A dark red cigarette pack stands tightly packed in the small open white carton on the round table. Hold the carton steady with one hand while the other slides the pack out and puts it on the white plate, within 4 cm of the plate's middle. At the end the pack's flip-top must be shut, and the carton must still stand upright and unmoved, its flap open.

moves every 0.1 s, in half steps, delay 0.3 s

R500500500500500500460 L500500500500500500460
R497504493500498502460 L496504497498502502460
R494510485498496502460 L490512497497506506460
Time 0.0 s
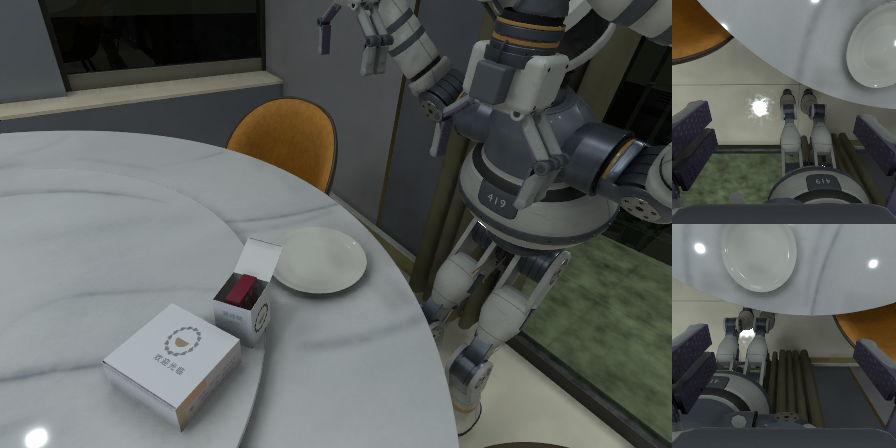C536 R508545428500600500440500580120e517519487 L548557357500600500440500580120e611520341

R485520467495492505500 L479528491492512511460
R475534448493488507460 L466546485489520519468
R467542433492484511460 L457558479484526524500
R464546426490482511460 L453560479484528528500
R464546426488480512460 L452560481485528530500
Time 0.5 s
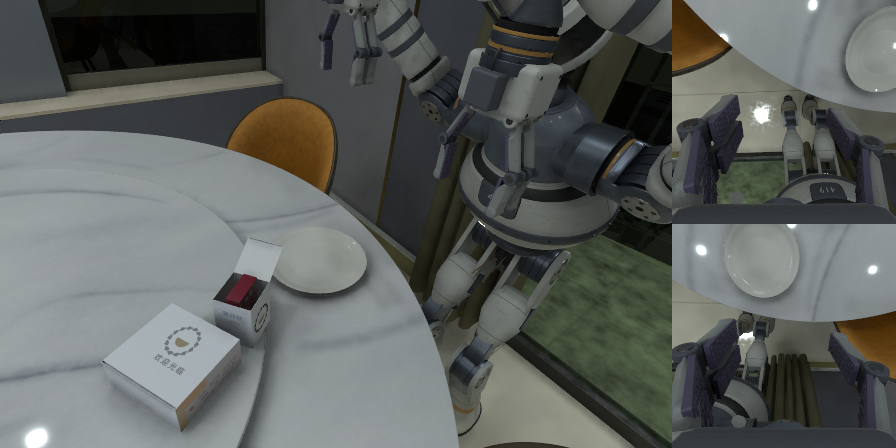C536 R506548423497600497436500577080e516520485 L545561356494600496445500584079e611521340

R464546428488480510460e479522467 L452560483487528530500e511534465
R464548426488480510466 L450560483489528531500e509540463
R464548426486482510500 L448560482489528531500
R464548426486482510500 L448560482491528531500
R466546428486482510500 L449558486493528531500
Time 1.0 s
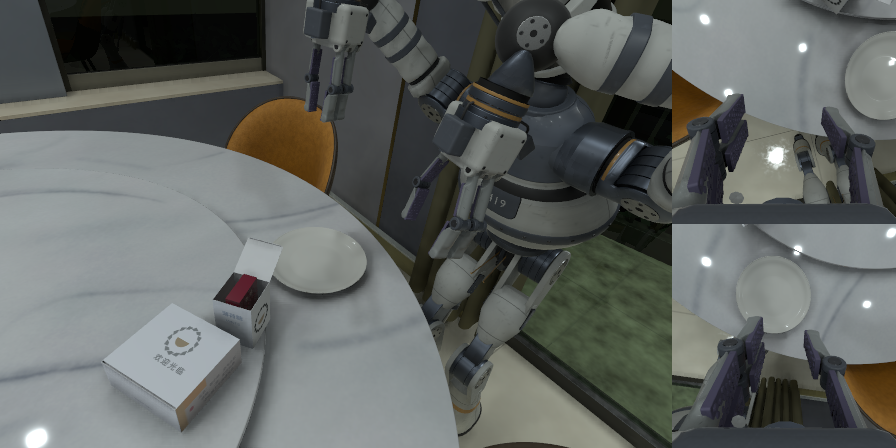C536 R498559406491599490425500566027e512524476 L533576351470595489465500594071e613528333

R466548426486480510500 L447558488495530534500
R464550426484480510500 L447558488495528534500
R464550428484482510500 L447558490497528534500e507558469
R466548428485482508500 L447556492499528532500e498566471
R466548428485482508500 L444556494501528533500
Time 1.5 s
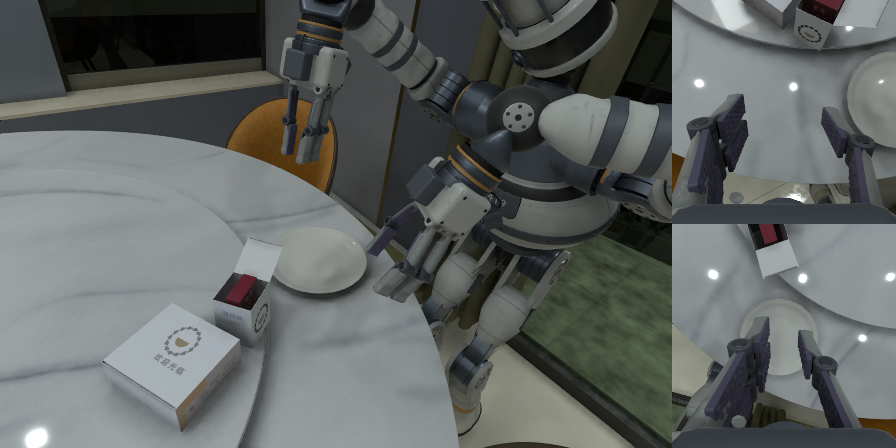C536 R489571389486597478416500554027e509529467 L521590348446584493488500599071e615537326

R466550426485482508500 L442554496501528535500
R466550430485482508500 L439550499503528535500
R468552431485482508500e486548459 L439550501503528533500
R469552435485482506500 L443548504506526531500
R470548441487484506500 L447540506506524529500
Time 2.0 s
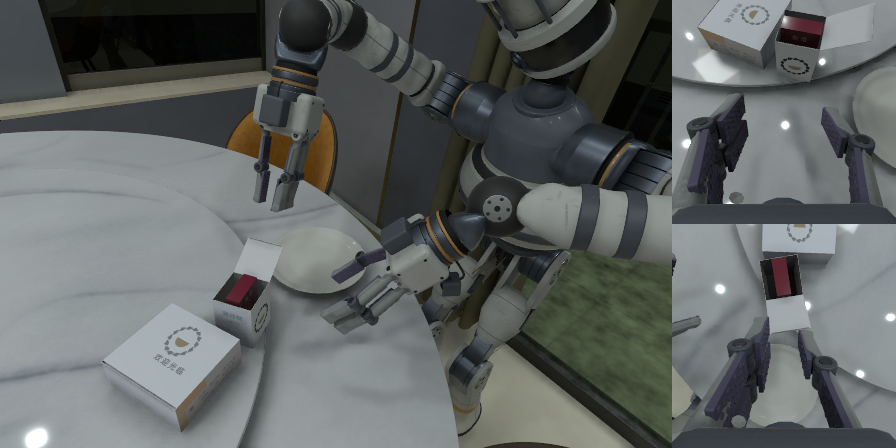C536 R482582373485593466409500542027e506537457 L508602347427567508511500599071e613552321

R476538454489486504500 L458530508505520523500
R485526467491492505500 L469518504504512517500
R492514483493496503500 L482508501503506510500
hold
hold
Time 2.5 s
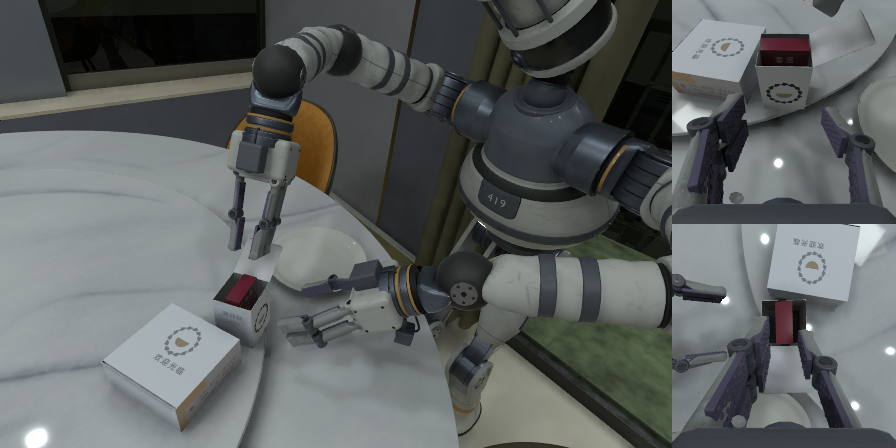C536 R476592360486589457405500530027e505546449 L497611349418552524528500596071e608563321

hold
R498500498 L498502500
R499504494 L487510504
R498508490 L471520508
R496516487 L451532515
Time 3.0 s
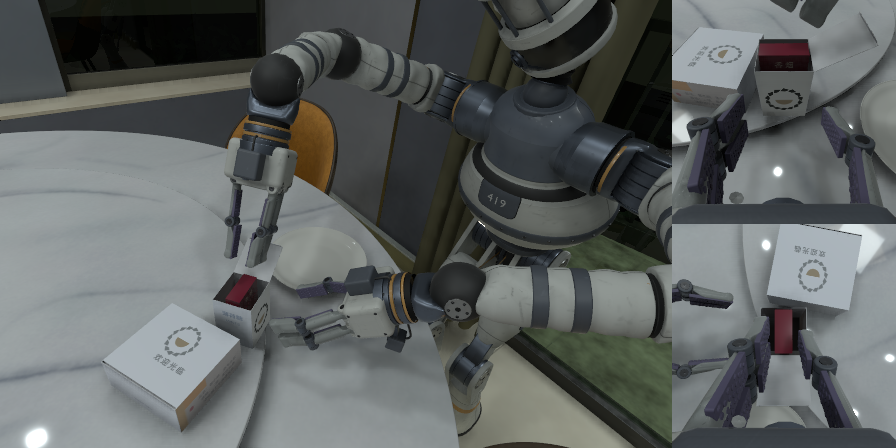C536 R475593360485588455405500530027e504547449 L496611349417550525529500596071e607565321

R492520485 L437538517
R494524485 L439536519
R496522489498500500500 L448530512500498500494
R501518496 L464522509
R500512500 L475514504
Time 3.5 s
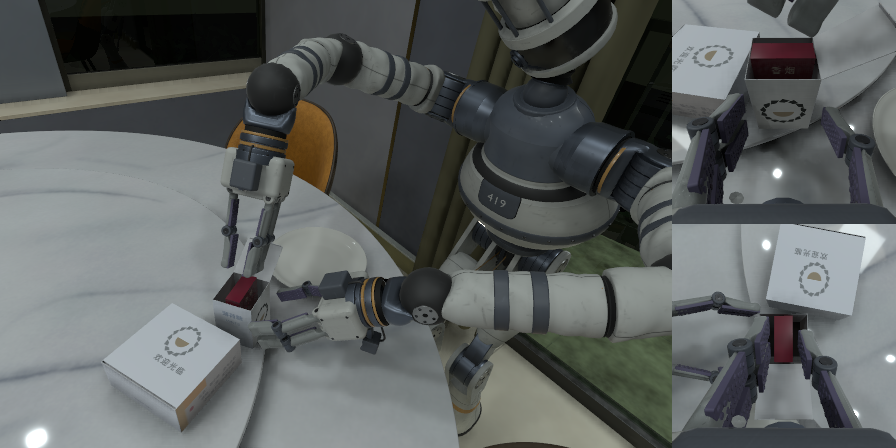C536 R474596357486588456405500530027e505549446 L485618352417550526530500595071e597571326

R500506500
L494502499
hold
L500500500500500500492
hold
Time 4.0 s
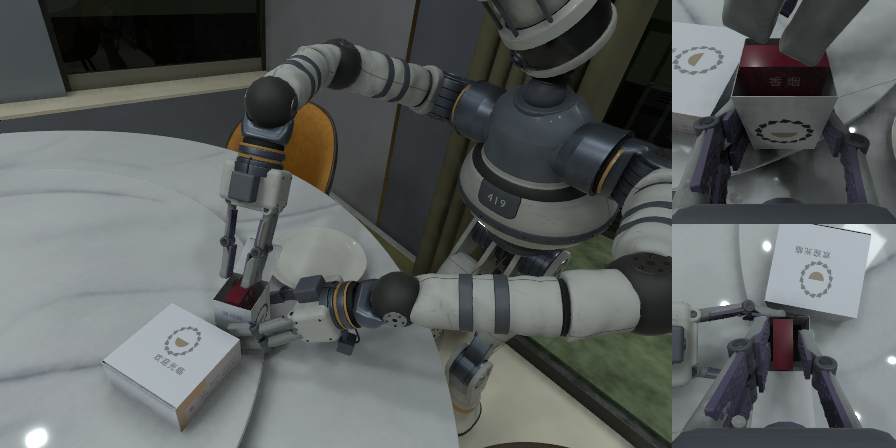C536 R474599356486588455405500530027e505550446 L480621354417550525529500596065e592574329

hold
hold
L500500500500500500496
hold
hold
L498502500
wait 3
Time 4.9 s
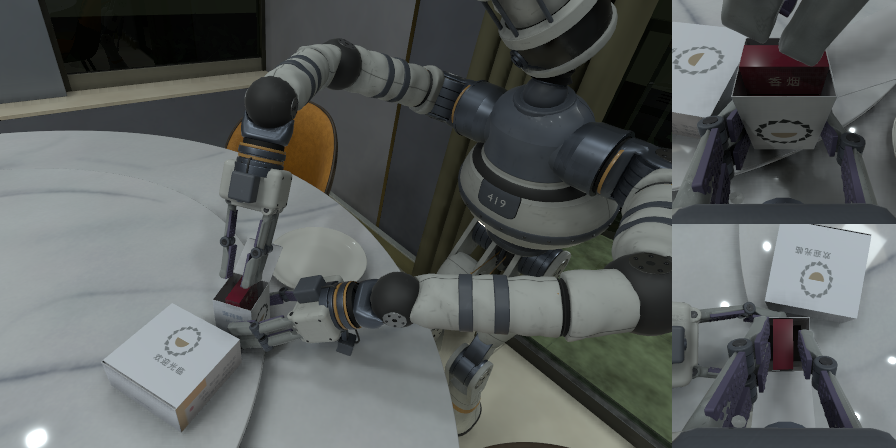C536 R474599356486588455405500530027e505550446 L480621354417550525529500596060e592575329

R498506498
R498514498502498498500
R498522498
R500528500
R500532500
R500532500
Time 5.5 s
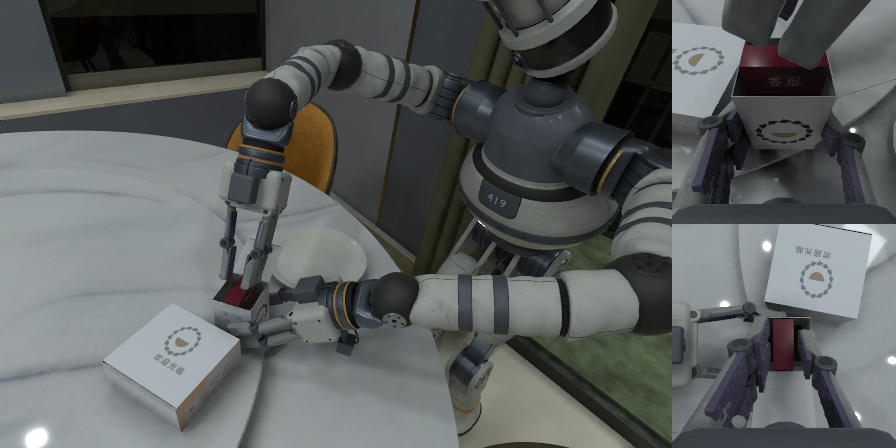C536 R474600356487588455404500529027e505552445 L479621354417550525529500596060e592575329

R500528500
R500522500
R500514500
R500506500
hold
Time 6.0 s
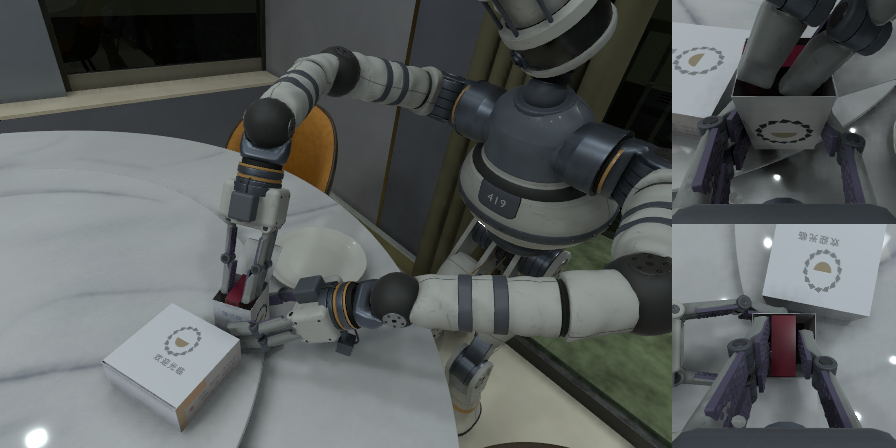C536 R474607356487589456404500529027e504554445 L479621354417550525529500596060e592575329

R500500500500500500489
hold
hold
hold
hold
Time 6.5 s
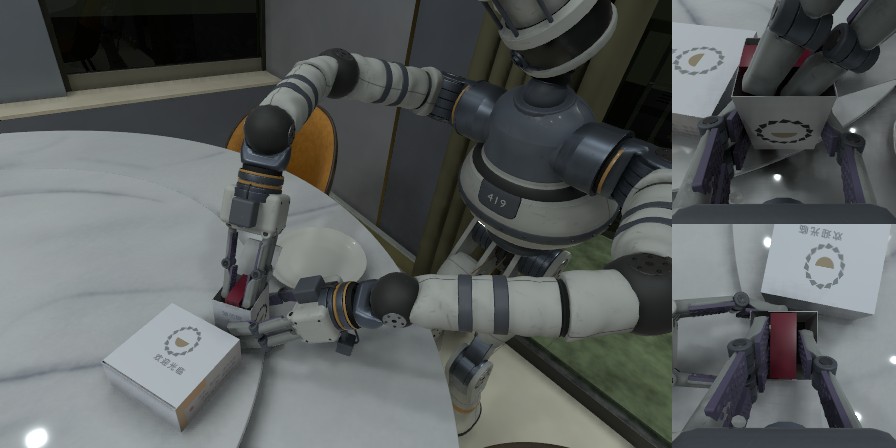C536 R474609356487589456404500529025e504554445 L479621354417550525529500596060e592575329

hold
R500498500500500500493
R500490500500500500504
R500478500
R498456500e504488501
R500434500
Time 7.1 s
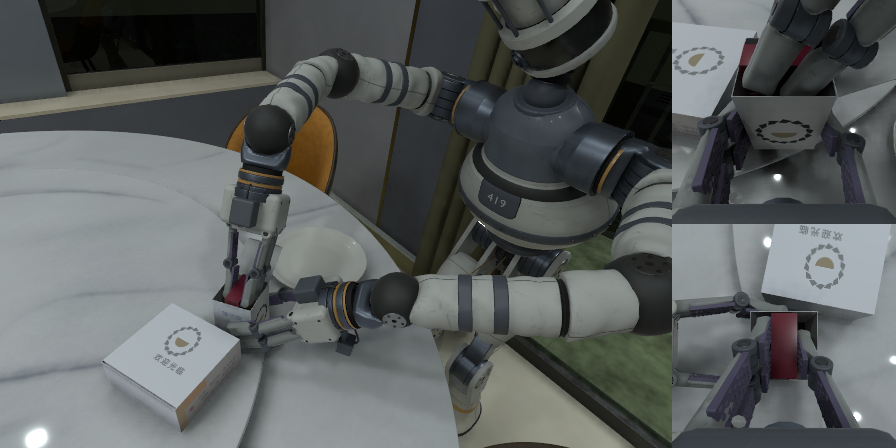C536 R474608356487589456404500529021e504554445 L479621354417550525529500596060e592575329

R498414500
R500404498
R500418498
R500440500
R498470500
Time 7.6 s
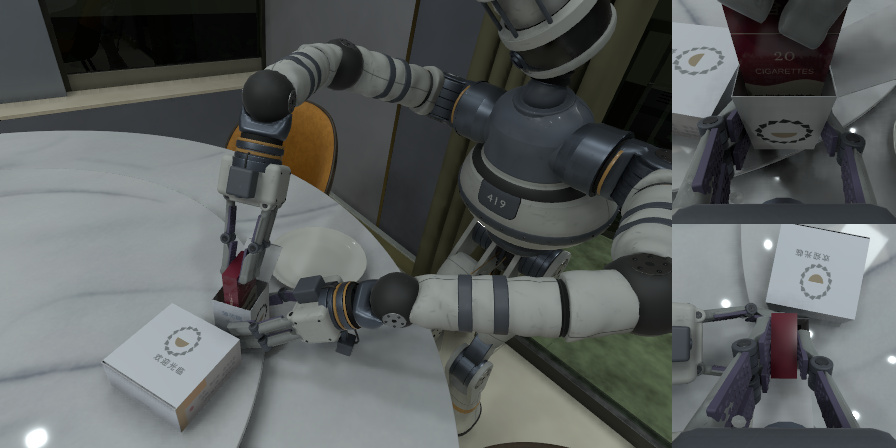C536 R474592356487589455404501529021e506548444 L479621354417550525529500596060e592575329

hold
hold
hold
R500500500
R501494504
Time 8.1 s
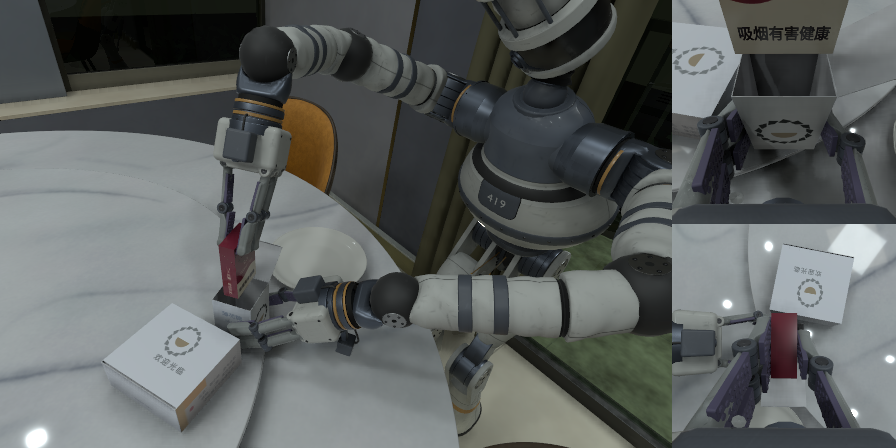C536 R474584356487589456404500529021e509545442 L479621354417550525529500596060e592575329

R505482509
R513466524
R526450544e488470557
R537446566
R547456582500500500500
R551476590500500498500
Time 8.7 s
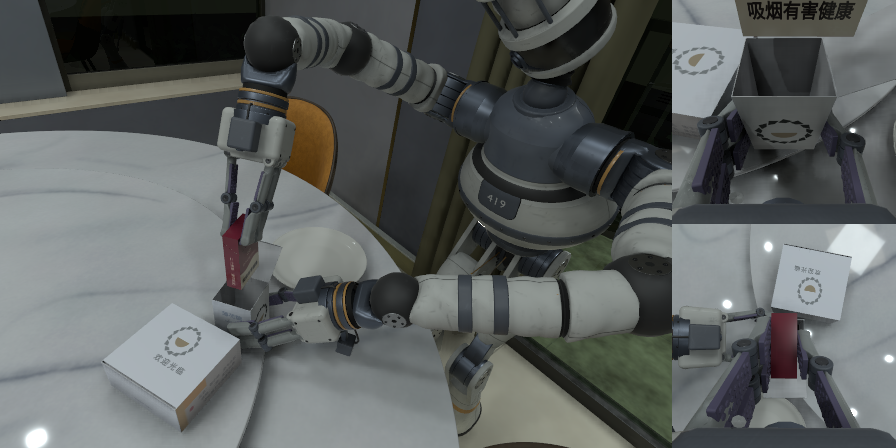C536 R476579360486588455404500530021e508541447 L479621354417550525529500596060e592575329

R553494593
R553510593e489498603
R551526590e491508592
R550542586502500498500e493516590
R547556582e496522582
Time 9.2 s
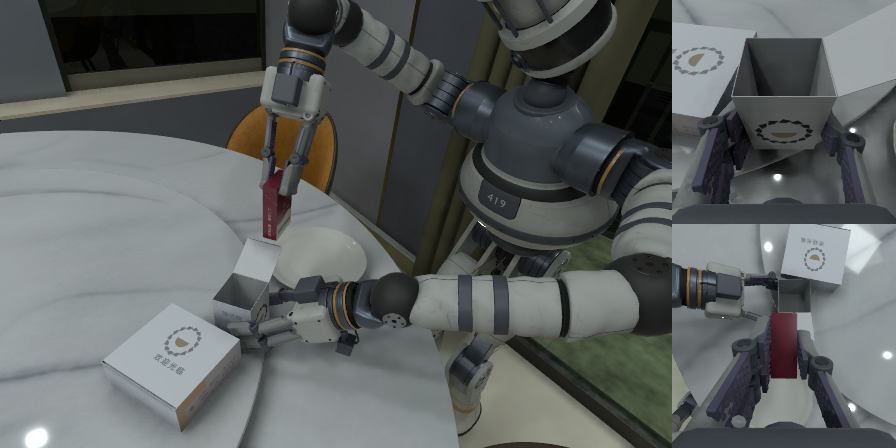C536 R488574379485588454405500530021e504535472 L479621354417550525529500596060e592575329

R542568571e496528570
R535580562e495534560
R527590548e493538546
R523600538
R516594527
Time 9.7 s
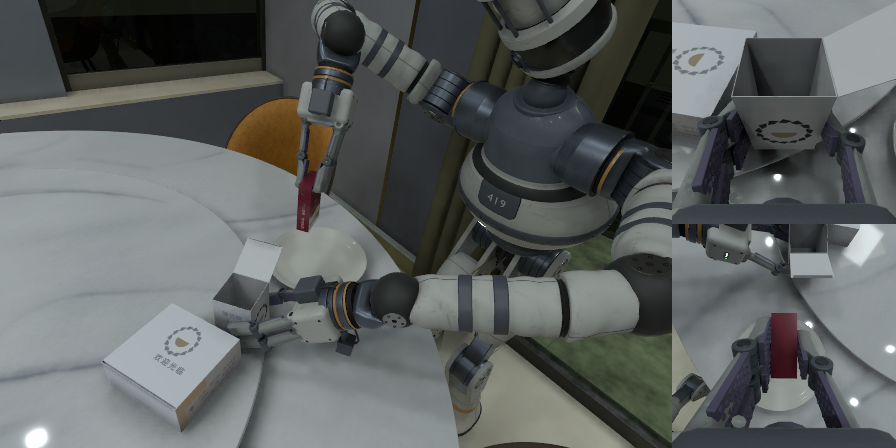C536 R498586397485588454405500530021e503540491 L479621354417550525529500596060e592575329

R512582518
R505562509
R502540502
R500522500
hold
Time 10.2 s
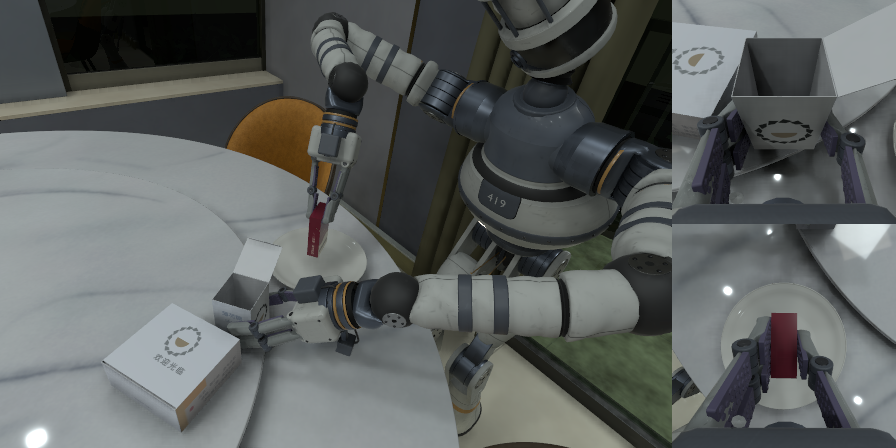C536 R502607403486588455405500530021e501548495 L479621354417550525529500596060e592575329

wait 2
R500500500
R500504500
R500510500
R500514500
R500514500
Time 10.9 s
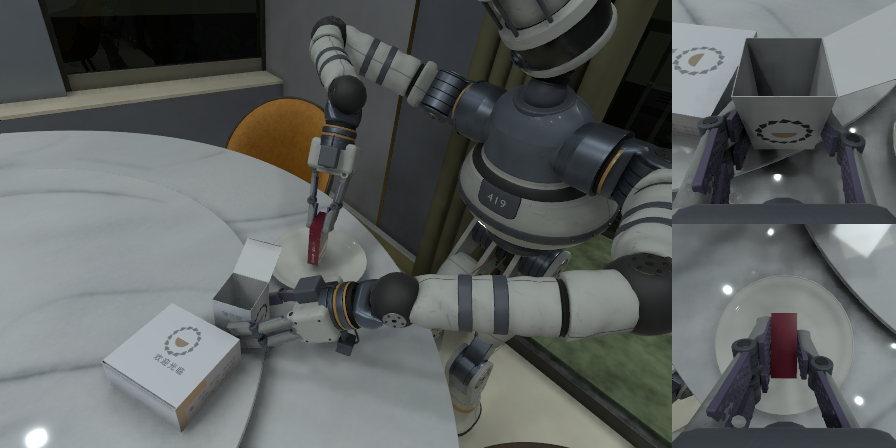C536 R502610403486588455405500530021e501549495 L479621354417550525529500596060e592575329

R500512500
R500512500
R500514500
R500514500
R498514500
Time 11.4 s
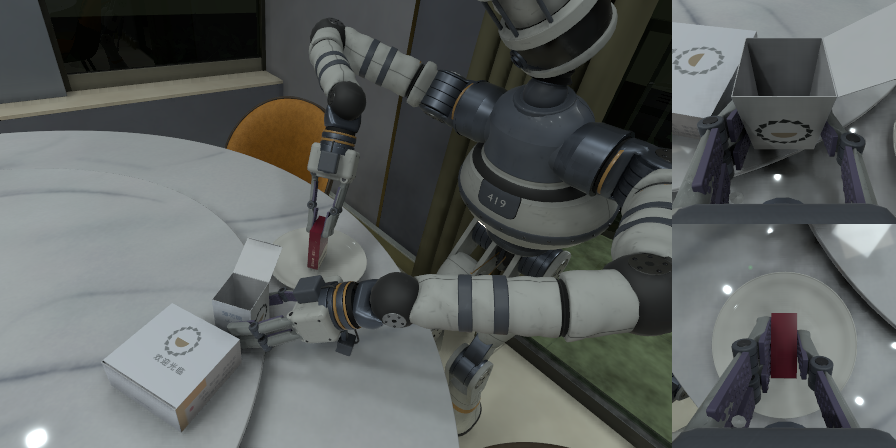C536 R502613403486588455405500530021e501550495 L479621354417550525529500596060e592575329

R500500500 L500500500
hold
hold
hold
hold
hold
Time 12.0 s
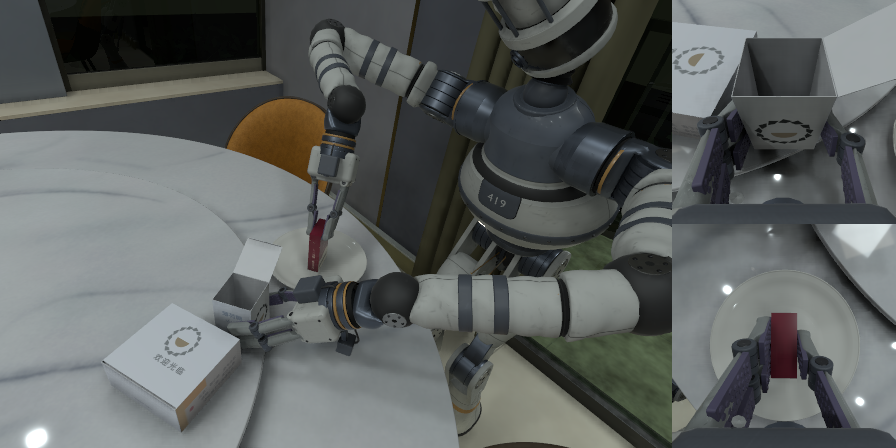C536 R502614403486588455405500530021e500550495 L480621354417550525529500596060e592575329

R498500500500500500520 L500500500500500500510
hold
hold
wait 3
R500498500
R500490500 L510494498
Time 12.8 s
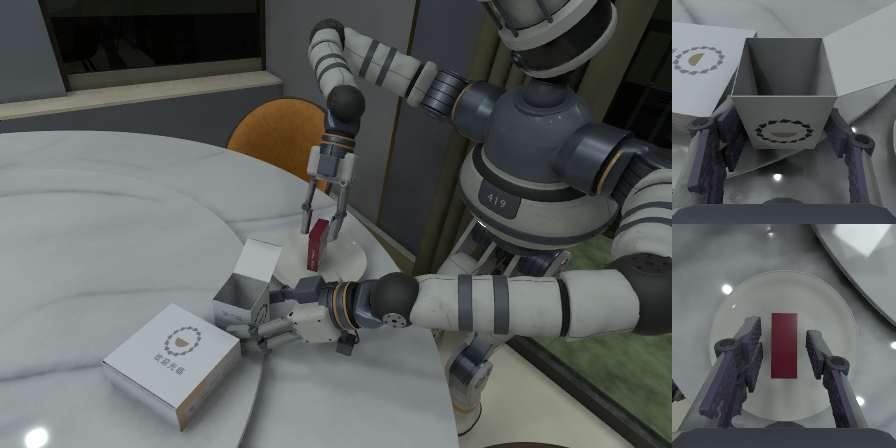C536 R502614403486588455405500530041e500550495 L480621354417550525529500596070e592575329

R500474500 L523484493
R502448502 L549466483
R503424507 L570452478
R504410511 L580438475
R504408513 L582434478
R504416515 L573436483e579470471
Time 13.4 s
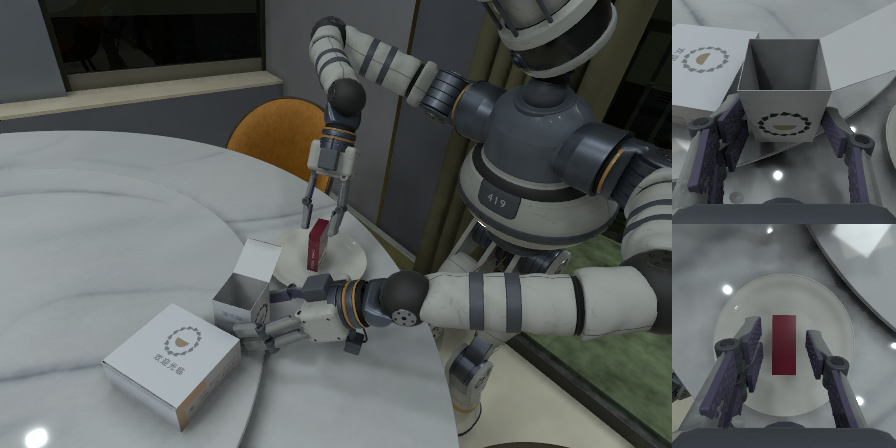C536 R502607403486588455405500530041e502547496 L485617352417550525529500596070e598568325

R504428515e512482512 L561444485
R506448513e508490511 L542456490
R503466508e505494505 L527472494
R501484504e502498502 L512484500
hold
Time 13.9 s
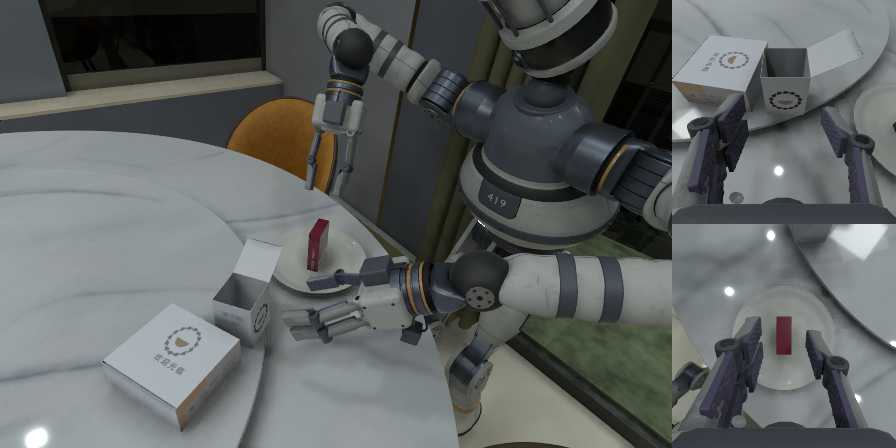C536 R503588407486588455405500530041e505542500 L502603346417550525528500596070e615559319

hold
L500502500
R500500500
hold
hold
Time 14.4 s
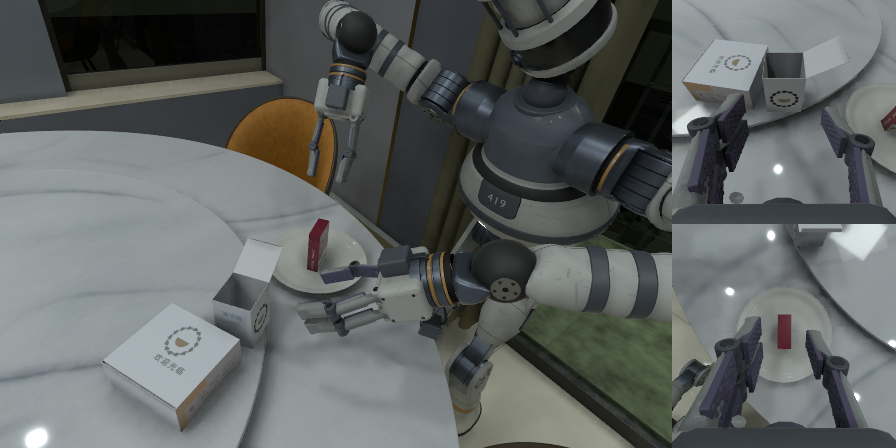C536 R503585408486588455405500530041e506542500 L504600346417550525529500596070e617559318

hold
hold
hold
hold
hold
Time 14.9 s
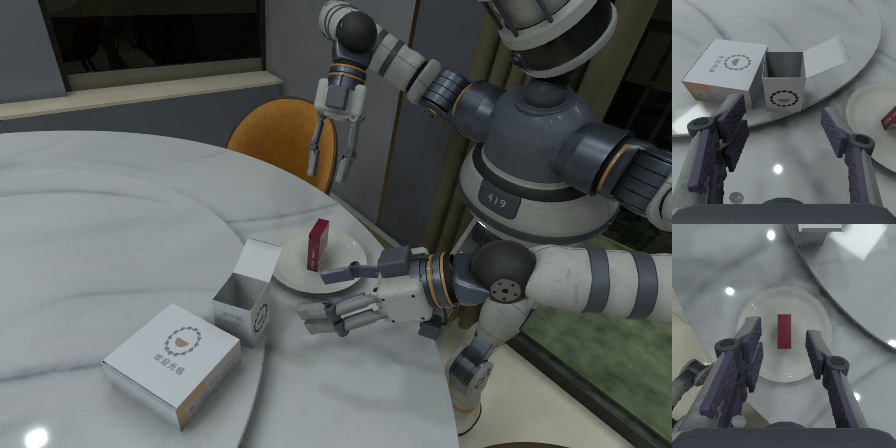C536 R503585408486588455405500530041e506541500 L504600346417550525529500596070e617559318

hold
hold
hold
hold
hold
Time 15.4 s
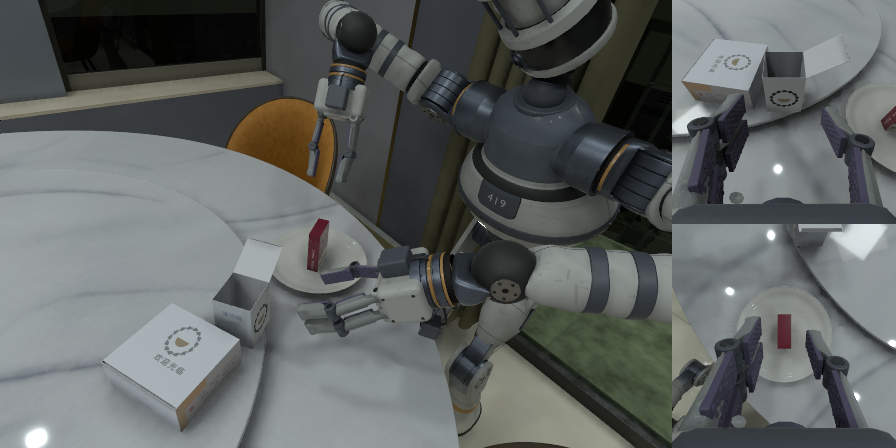C536 R503585408486588455405500530041e506541500 L504600346417550525529500596070e617559318

done
